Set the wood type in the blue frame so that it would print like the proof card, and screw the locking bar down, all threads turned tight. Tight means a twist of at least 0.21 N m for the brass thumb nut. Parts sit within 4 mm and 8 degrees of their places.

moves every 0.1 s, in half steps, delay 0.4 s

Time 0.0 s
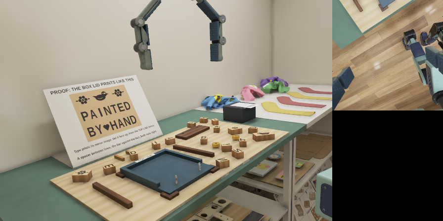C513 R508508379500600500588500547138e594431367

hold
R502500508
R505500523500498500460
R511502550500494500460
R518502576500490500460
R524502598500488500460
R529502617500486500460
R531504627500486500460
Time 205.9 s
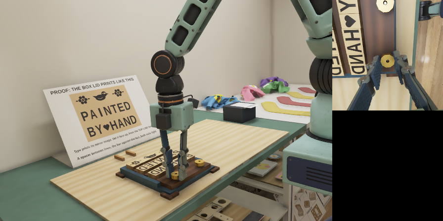C513 R501579420500600500578500437026e555444398

R501502501501604501500e490522445
R500502503501566501500
R500502503500524500511
hold
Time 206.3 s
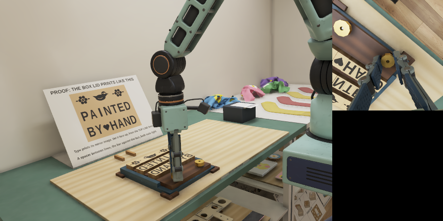C513 R501579420500600500492500400026e554446388

hold
hold
hold
hold
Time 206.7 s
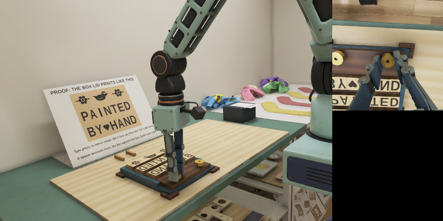C513 R501579420500600500453499412031e552449383

R500500500500454500500
R500500500501406499500
R500500500501390499500
R499500499500388500500
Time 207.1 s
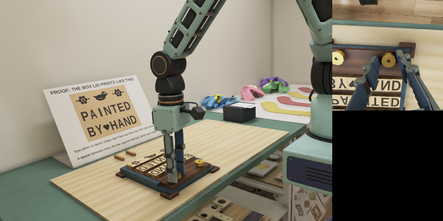C513 R501579421500600500453500412037e552449383

R500500500500390500500
R500500500500390500500
R500500500500390500500
R500498500500390500500e504494527
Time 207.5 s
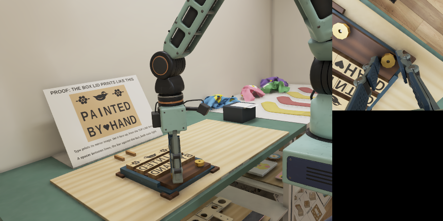C513 R501579420500600500517500402037e553446388

R500500500500390500500
R500500500501390499500
R501500501501390499500
R500500500500390500500
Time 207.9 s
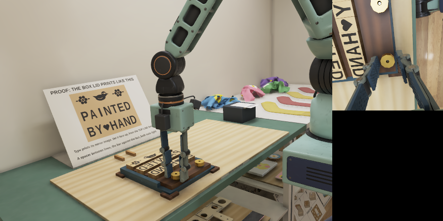C513 R501579420499600500590501456037e555444398

R500500500500390500500
R500500500501388499500
R500500500501390499500
R499500499500390500500
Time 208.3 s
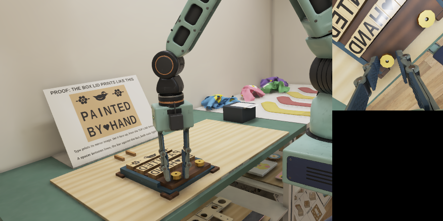C513 R501579420499600501596500527037e556443402

R500500500499392499500
R500500500501388499500
R500500500501388499500
R500500500500390500500
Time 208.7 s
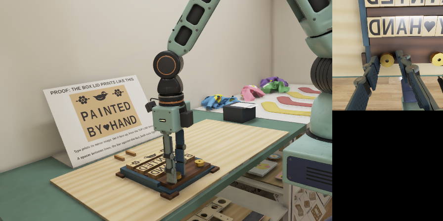C513 R501579420499600501544500590037e556442409

R500500500500388500500e503500520
R500500500501388499500
R500500497501390499500
R500500500500392500500
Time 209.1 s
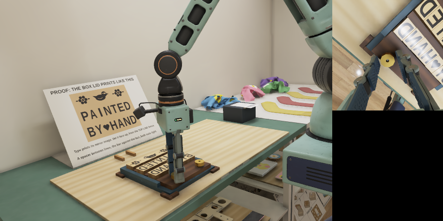C513 R501579420500600501463499593037e557442414

R500500500500390500500
R500500500500388500500
R500500500500388500500
R500500500500388500500
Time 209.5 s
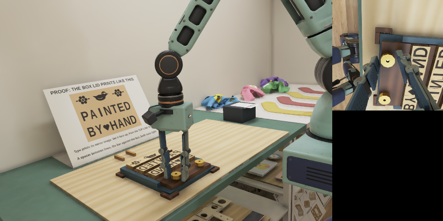C513 R501579420500600500403500525037e558442421

R500500500501392501500
R499500501501398501500
R500500500500434500500
hold
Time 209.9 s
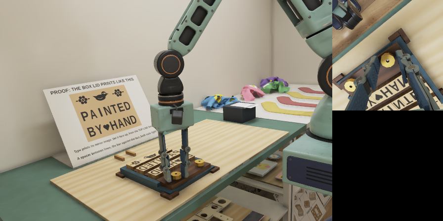C513 R501579420500600500417500444037e558443428

R500500500500498500500
R500500500
R500500500500502500480
hold
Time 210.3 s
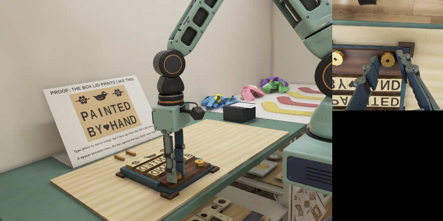C513 R501579420499600500454500411037e559444432

R500500500500500500500
hold
hold
hold
